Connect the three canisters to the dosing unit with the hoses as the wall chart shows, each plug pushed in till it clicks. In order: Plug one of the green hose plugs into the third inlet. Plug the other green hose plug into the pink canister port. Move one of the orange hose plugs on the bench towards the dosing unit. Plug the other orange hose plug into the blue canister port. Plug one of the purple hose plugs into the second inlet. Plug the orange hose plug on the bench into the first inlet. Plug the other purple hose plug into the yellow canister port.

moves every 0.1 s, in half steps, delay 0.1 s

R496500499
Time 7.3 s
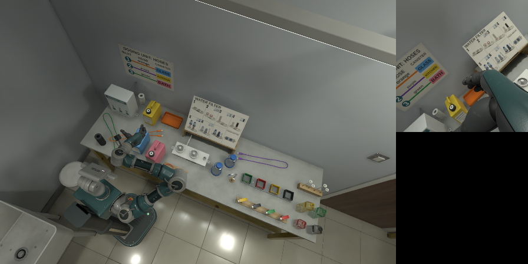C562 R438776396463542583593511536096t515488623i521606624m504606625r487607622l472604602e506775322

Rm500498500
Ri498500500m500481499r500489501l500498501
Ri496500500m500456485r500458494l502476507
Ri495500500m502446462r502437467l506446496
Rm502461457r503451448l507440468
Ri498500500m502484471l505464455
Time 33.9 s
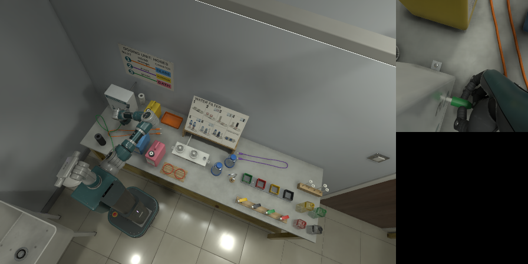C562 R388894486459565564565570471001t516536605i519560608m506545562r490544556l478541551e455810431

hold
R499498502497506501500i505478486
R499498504496510502500
R500498507
R505498511
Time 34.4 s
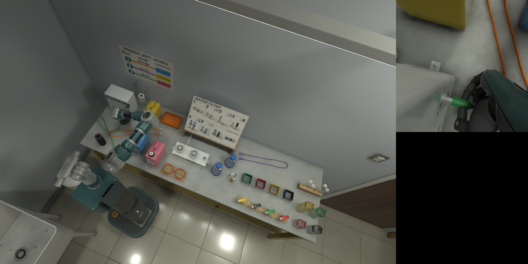C562 R388894486461566564563570467001t516536605i518560607m506545562r490544556l478541551e454811432

R506498513500502500500
R506498516
R505498515500502500500
R506496516
R507498519500502500500
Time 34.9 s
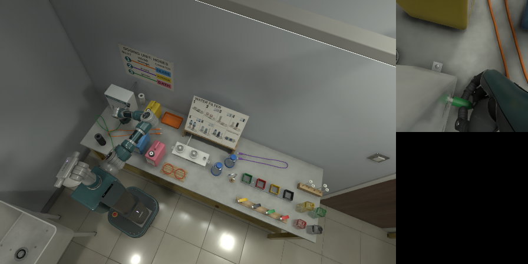C562 R388894488461566564562570465001t515537605i518560607m506545562r490544556l478541551e454811432

R507498519
R507498519
hold
hold
hold
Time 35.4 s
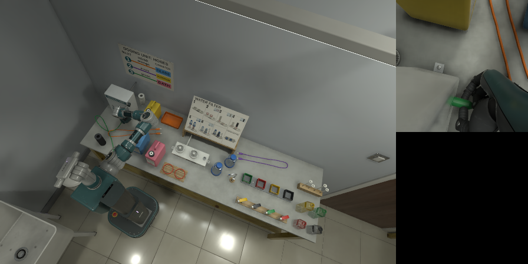C562 R389894489462566564562570465001t514537605i518560607m506545562r490544556l478541551e454812432

R503496507
R501496503
R499498502
R499498502
hold
hold
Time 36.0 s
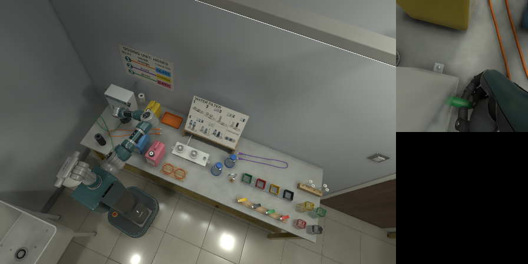C562 R389894489462566564562570465001t515536605i518560607m506545562r490544556l478541551e454812432

hold
R499496497
R498496492
R498498492
Rt505521487i505479487
Rt505521486i505479486
R499498494t504517490i504483490
Rt501506497i501493497
Rt500499500i500499500
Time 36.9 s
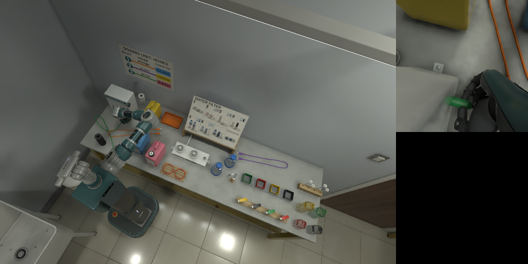C562 R389894488462566565562570465002t516535606i518560608m506545562r490544556l478541551e454811432

R498498496t500499500i500501500
Rt500499500i500501499
Rt500498500i500502499
Rt500494500i500505499m500500502r500499501l500499501
Rt501493501i500505499m500499506r500500503
Rt501495500i499504500m500498507r500499504l501498505
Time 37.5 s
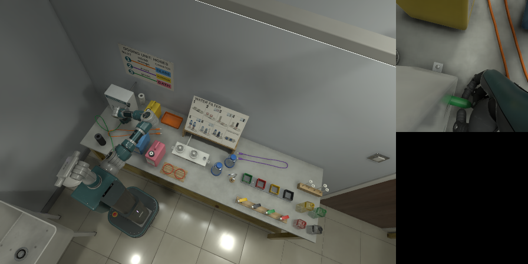C562 R388894488462566564562570465011t516529606i518566607m506544565r490543557l477541552e454811432

Rt501498500i499501500m500499507r500496505l501499504
Rm500500505r500498507l501498504
Ri500499500m500501504r500499506l501500504
Rr500500506
Rm500500502r500500504l501500502
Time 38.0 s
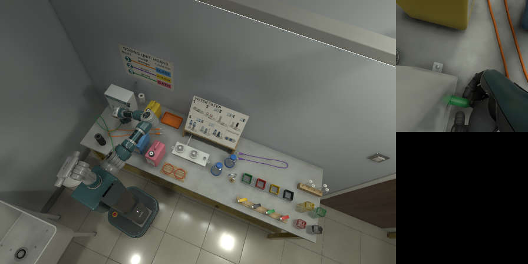C562 R388894488462566564562570465013t517527606i517567607m506544573r490540565l479539558e454811432

Rl500500501
hold
hold
R504490483
R508480467m500501501
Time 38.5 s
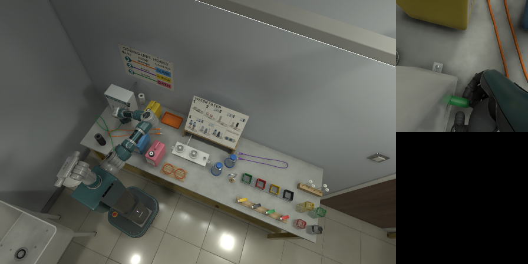C562 R388894488462566564562570465013t517527606i517567607m506543574r490540568l479539560e454811432

R510468449500504500500r500500499
R508466441498508499500r500500498
R500484452496514495500
R491506470494516494500m500500499
R490514486
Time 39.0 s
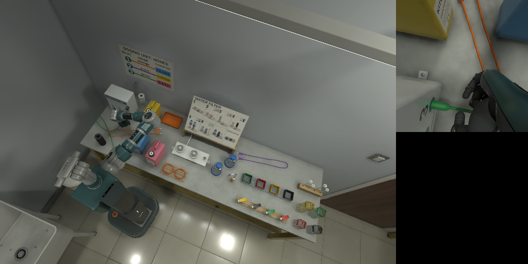C562 R389889476469569566561568458014t517527606i517567607m506544575r490540567l478539559e456809430

R496506495498504499500
hold
hold
hold
R499494497
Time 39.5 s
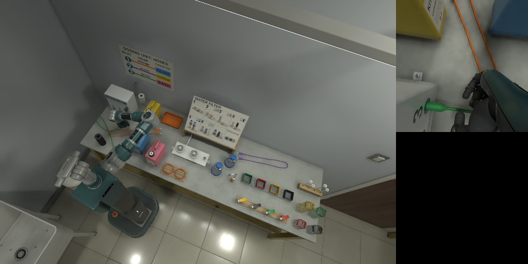C562 R389890476470569566560567456013t517527606i517567607m506544574r490540567l478539559e455809431

R501482498e500488500
R501470498e500472500
R499458497e500460500
R501452496e501458498
R499448497e504458498
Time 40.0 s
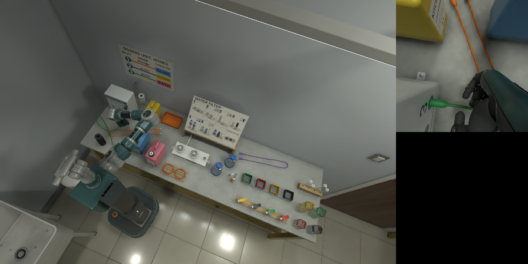C562 R389883476470569566560567456013t517527606i517567607m506544574r490540567l478539559e456805431

R501452498e503456499
R499452497e500454500
R499454497e500454500
R499458497e500458500
R501460498e500460500
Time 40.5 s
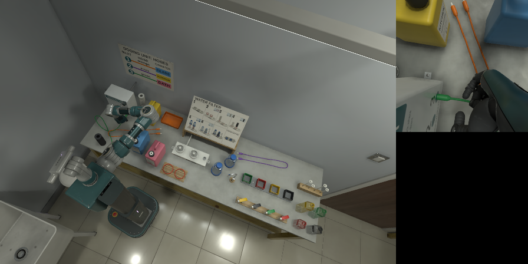C562 R389870476470569566560567456013t517527606i517567607m506544574r490540567l478539559e456791431

R501458498e500460500
R501454498e500456500
R499454497e500454500
R499458497e499456502
R501456496e500456500
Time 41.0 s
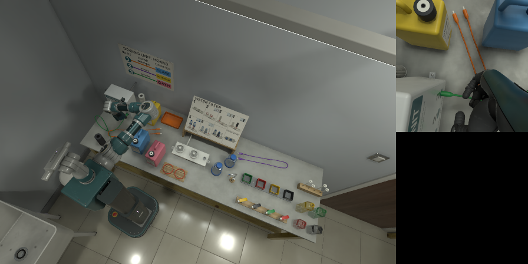C562 R389860476470569566560567456013t517527606i517567607m506544574r490540567l478539559e456782431

R499452497e500454500
R499450497e500454500
R499452497e500454500
R502456497e500454500
R502458497e500454500
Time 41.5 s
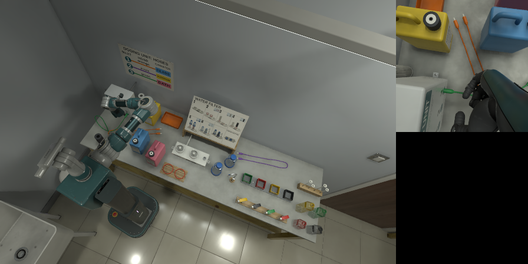C562 R389847476470569566560567456013t517527606i517567607m506544574r490540567l478539559e456768431

R499466497e496458502
R499476497e496470502
hold
hold
hold
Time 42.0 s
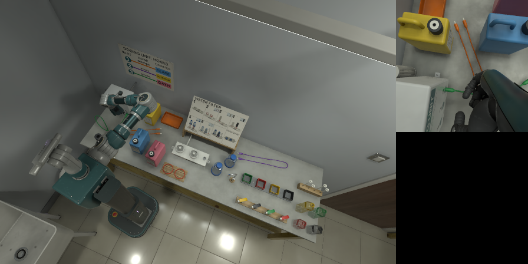C562 R389843476470569566560567456013t517527606i517567607m506544574r490540567l478539559e455762431

hold
hold
R495508489498510499500
R489520483494518494500
R482534476489528491500
R480542472487536491500
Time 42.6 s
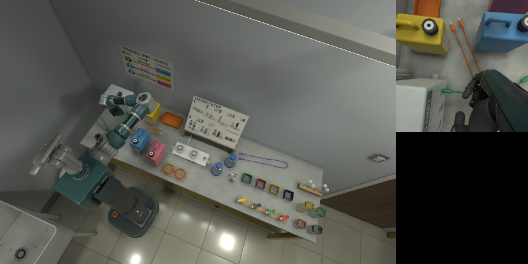C562 R388845474478572566558564450013t517527606i517567607m506544574r490540567l478539559e451767434

R480548465482544491500
R482548462479548488500
R482546462477550487500
R484542463476550489500
R486540462475550491500
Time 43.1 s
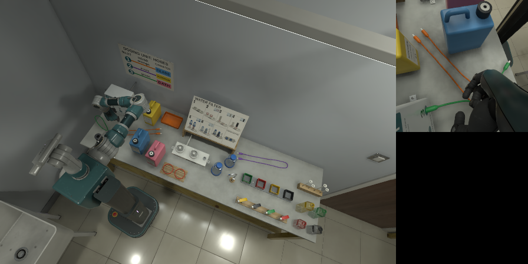C562 R384858465510583554536548420013t517527606i517567607m506544574r490540567l478539559e438781440

R489538462477550492500
R490538460477550492500
R493536460477550495500e474522502
R493536460476550496500
R495534461478550497500
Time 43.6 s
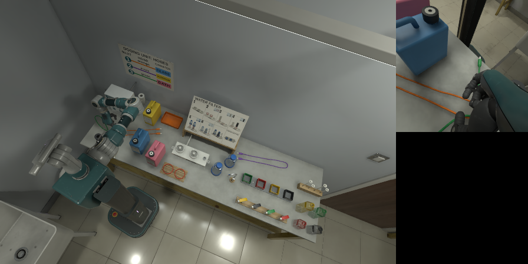C562 R382868456532590528502529404013t517527606i517567607m506544574r490540567l478539559e432788440

R495536456478552497500
R498536456479552498500
R499536451481552500500
R501536448483552501500
R503538445484552502500
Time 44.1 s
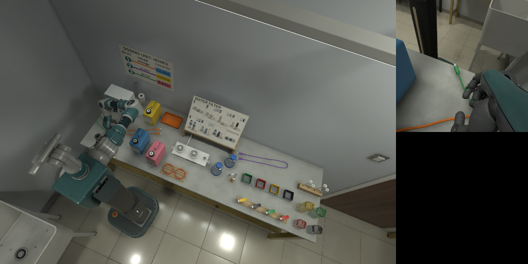C562 R381879442539592490454510412013t517527606i517567607m506544574r490540567l478539559e432792439

R505540441484552502500
R504542436485554505500
R505544431488552504500
R507542435491546503500
R507536445493540503500
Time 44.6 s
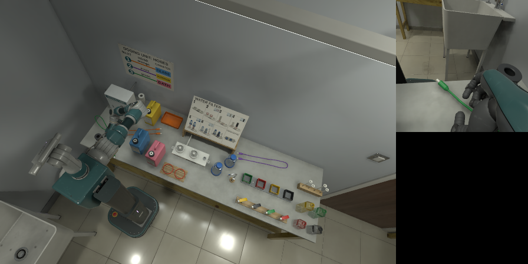C562 R381889428527590465422499438013t517527606i517567607m506544574r490540567l478539559e438792437

R506530461495530504500
R505526474498522503500
R500516486
hold
R501498496500500500500
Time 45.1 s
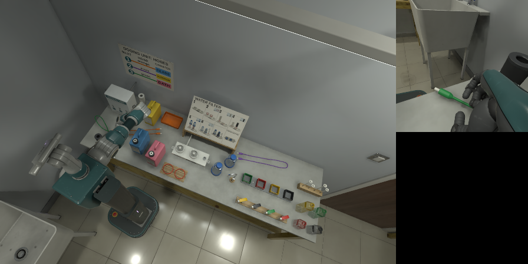C562 R381896419515588456409495459013t517527606i517567607m506544574r490540567l478539559e442793435

hold
R501498496
R497502486
R495504475500498500500
R492510461500496500500e492508502
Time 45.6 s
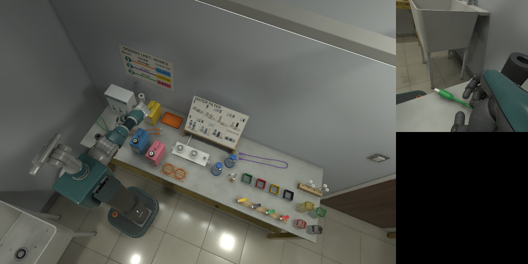C562 R381896418515588456409495459013t517527606i517567607m506544574r490540567l478539559e442793435

R489516455500494500500
R488526453499494502500
R490534457499494502500
R494536470500496500500
R496534481
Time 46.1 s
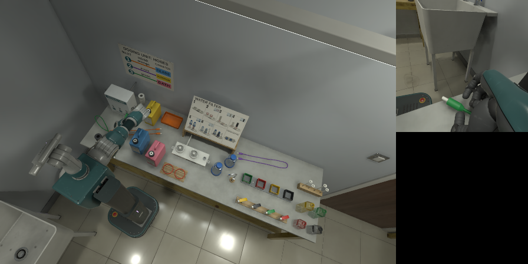C562 R378903407517588456411494454013t517527606i517567607m506544574r490540567l478539559e439800434

R499528490
R501522496
hold
hold
Rt500500501
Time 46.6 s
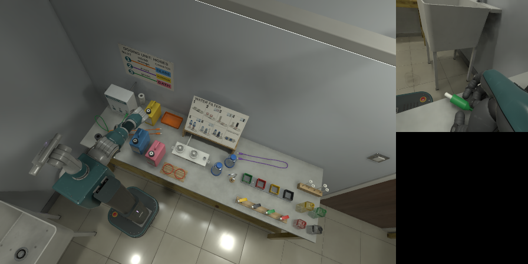C562 R378908405518588456411495454013t517527606i517567607m506544574r490540567l478539559e437804433

hold
hold
R501502496
Rt500502500i500498500
Ri500498499r500500499
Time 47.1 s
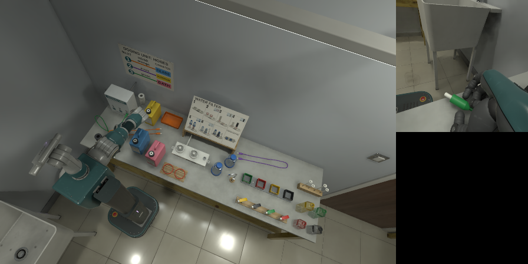C562 R378908405518588456411495454013t517527606i517567607m506544574r490540567l478539559e437804433

Rt501510497i502491496m500500498r500500497l500500498
Rt501518492i503484492m500500497r500500497l501500497
Rt502522489i504481489m500500497r500500497
R501500498t502515493i503486493m500500497r500500497l501501497
R501502498t502511495i502489495m500500497r500500497
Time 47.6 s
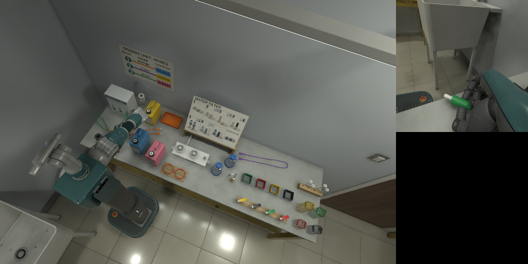C562 R378909405518588456411495454002t517535604i518561605m506544571r490540563l479539557e437804433

Rt502510496i502489496m500500497r500500497l500501498
Rt501508496i502490496m500500497r500500497l500500498
Rt500506498i501491497m500500497l500500498
R501504498t500504499i501493498m500500497r500501497l500501498
Rt500503500i501495499m500500497l500501498
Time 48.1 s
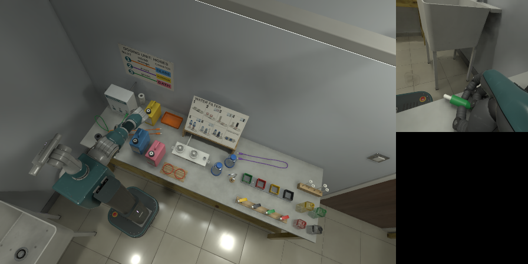C562 R378909405517588456411494454002t518536604i518561607m507544566r490540559l479540553e437804433

Rt500502500i501497499m500501498
R501502498t500501501i500497500r500502500
Rt500503500i500496499m500500502r500501501l500500501
Rt501511495i502489495m500499503r500501502l500500502
Rt502519489i504482489
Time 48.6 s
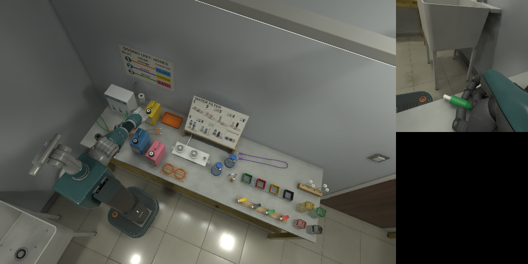C562 R378909405517588456411494454003t518535605i518561607m506544565r490542558l478541552e437804433

Rt502522487i504479487m500500499r499501499l501500500
Ri504479486m500501498l500500499
Rm500501498r500501498l500501498
hold
Rm500500499r500500499
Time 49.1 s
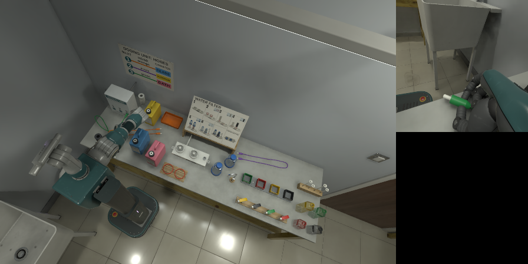C562 R378909406517588456411495454001t518536605i519560607m506545564r490543557l478542551e437804433

R501504496
R501500496
R501488491500502500500
R503472485500504500500
R506454480508504503500
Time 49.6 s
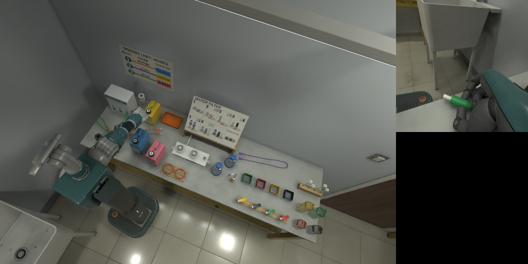C562 R378907405517588456411495455001t517536605i519560607m507545563r490543556l478542551e439802434

R509442475517500507500
R522442467530492513500
R535448461541486518500
R547450461546482521500
R551452466545480522500
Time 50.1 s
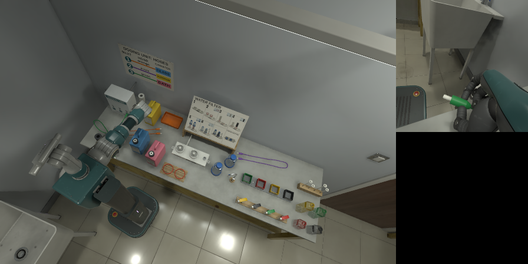C562 R382896399511596475413497451001t517536605i519560607m507545563r490543556l478542551e445787436

R544460474536482521500
R533466476527484518500
R526472479523486515500
R530472479526484515500t504521486
R543464478532480521500e492452502
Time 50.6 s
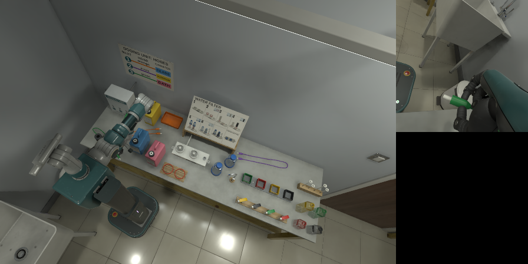C562 R393885394494599508423500437001t517536605i519560607m507545563r490543556l478542551e449768435

R556454477536476526500e493444500
R563448477534472532500
R569446483533470534500
R575444485530470534500
R577440488527470535500
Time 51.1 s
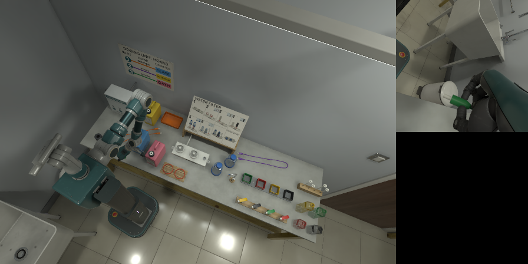C562 R406874391469590531437504423001t517536605i519560607m507545563r490543556l478542551e447758435

R582438492522470536500
R588438493519468536500
R593436497517470535500
R595432501513472535500
R597430502509472534500
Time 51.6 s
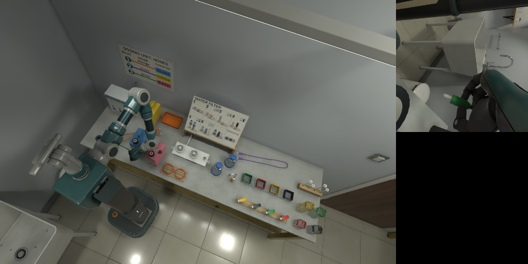C562 R428854389432565533460504408001t518537605i519560607m507545563r490543556l478542551e444753435

R596434503507474533500
R588444505506478528500
R573460505505484522500
R550480504501488517500
R532496502501492513500
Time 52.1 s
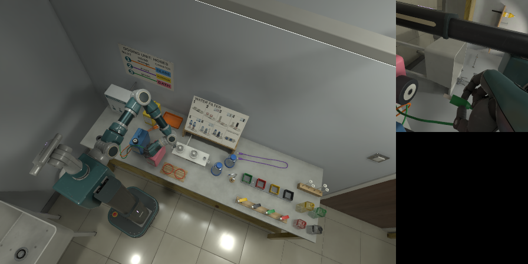C562 R450839390413545520478500403001t518537605i519560607m507545563r490543556l478542551e447759435

R514502500501496506500
R503502499
hold
hold
R498500499
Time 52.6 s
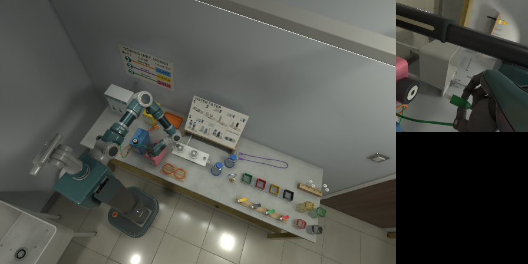C562 R452839390411542518480499402001t518537605i519560607m507545563r490543556l478542551e448761435

hold
R498500499
R497502501
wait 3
R499510504503500507500
R501522510504500512500
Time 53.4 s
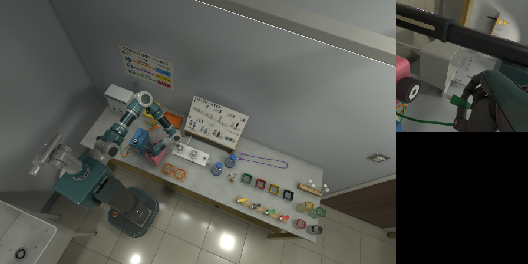C562 R452839390411541518480500402001t518537605i519560607m507545563r490543556l478542551e448762435

R501534513503500514500
R500538512503500514500
R498534506
R499524502
R498512499
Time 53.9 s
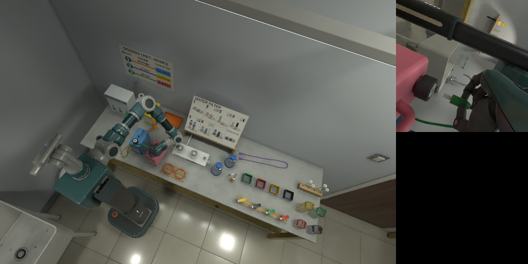C562 R453847393407532518481500402001t518537605i519560607m507545563r490543556l478542551e452771434

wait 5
R497498498
hold
hold
R498498499
hold
hold
R498504499
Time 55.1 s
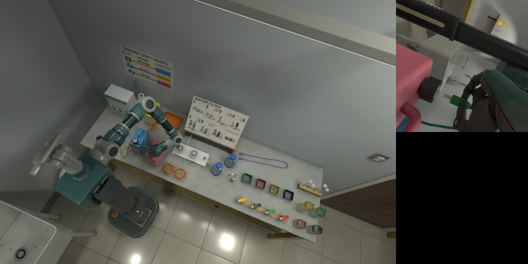C562 R453848393407532519480500402001t518537605i519560607m507545563r490543556l478542551e452771434

R498508499499500497500
R497512498
R496510499499500497500
R497508498
R498508499
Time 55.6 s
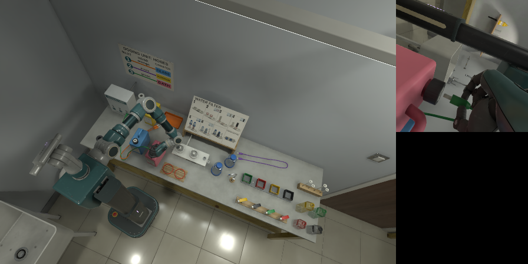C562 R453851393408534518480500402001t518537605i519560607m507545563r490543556l478542551e452772434

R499510497
R498508499t504521486i504479487
R497508498
hold
hold
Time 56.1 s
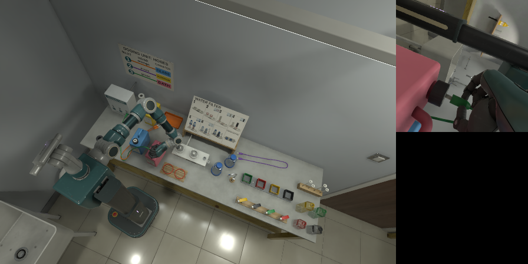C562 R453853393408534518480500402001t517536605i518560607m507545563r490543556l478542551e452773433

hold
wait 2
R498504499501500503500
R498506499499500504500
R499510497499500504500
R497512498
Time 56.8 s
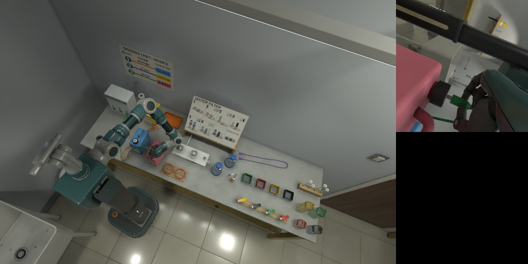C562 R453853393407533518481500402001t517536605i518560607m507545563r490543556l478542551e453775433

R497512498
R497514498
R496518499499500502500
R497520501497500501500
R496520502
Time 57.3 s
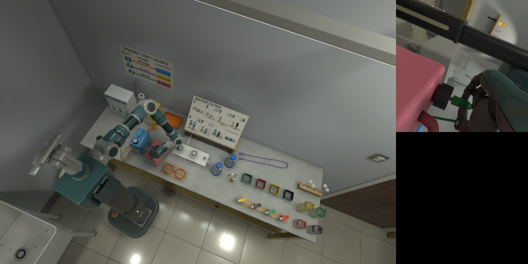C562 R453855393407532518481499402001t515537605i518560607m507545563r490543556l478542551e453777433

R496520502t506520487i505479486
hold
hold
hold
R496512502498500499500
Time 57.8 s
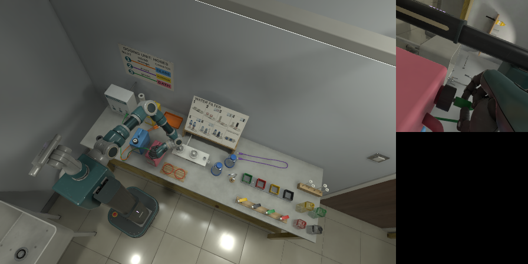C562 R453856393407532517481497402001t512537604i518561607m507545563r490543556l478542551e454778432

R496512502497500498500
R496510502498500496500
R494510501
R494510501502500497500
R494510501502500497500
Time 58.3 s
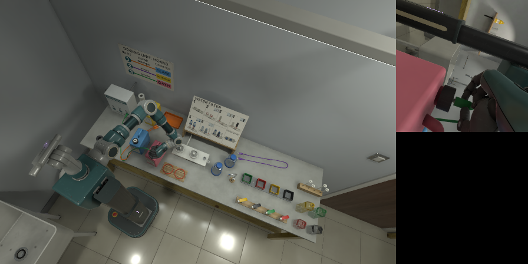C562 R453856393408535517480495402000t512537604i518560607m507545563r490543556l478542551e453777433

hold
hold
hold
R496514502499500502500
R496514502497500505500
R496514502498500506500
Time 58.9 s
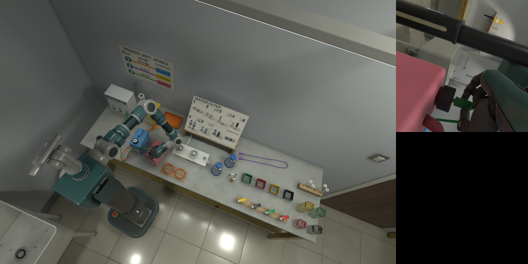C562 R453856393408536516480493402000t512537604i518561607m507545563r490543556l478542551e453777433

R496514502503500507500
R496514502504500508500
R496514502503500507500
R499514502503500507500
R499514502503500507500
